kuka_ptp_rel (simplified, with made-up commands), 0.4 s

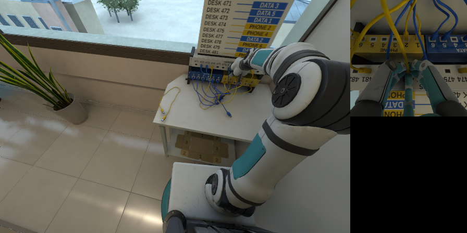R joints 12 12 102 12 20 -51, 723 -125 182, 72 -8 -69, 62 52 59, 11, tips 0 -13 146, 11 -5 145, 8 8 146, -9 12 142, -12 -6 146. Torso joints 479. Base. Camera 11 194 616, 58 5 -81, 9 -100 0

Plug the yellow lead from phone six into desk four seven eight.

PTP_REL {A1 0.12, A2 -2.75, A3 3.35, A4 0.89, A5 -0.77, A6 -0.86}
GRIP(28.8)
SET_thumb({thumb_x 0.0, thumb_y -16.0, thumb_z 5.4})
SET_index({index_x 19.5, index_y -5.3, index_z 7.2})
SET_middle({middle_x 13.2, middle_y 18.9, middle_z 8.0})
SET_ring({ring_x -4.7, ring_y 5.9, ring_z 5.8})
SET_little({little_x -20.0, little_y -6.2, little_z 7.6})
SET_base({forward 0.9, left -0.2, turn_left -0.02})
